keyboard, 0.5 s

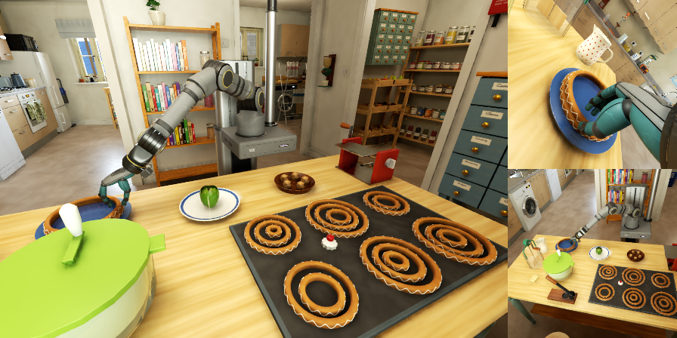R -408 366 570, -12 99 -4, -95 -12 -27, 22, tips 13 22 104, 18 56 105, 3 57 105. Base. Camera 433, 0 41 91, 100 1 0

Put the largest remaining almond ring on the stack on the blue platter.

> d83 r12 s61 q19 l1 x1
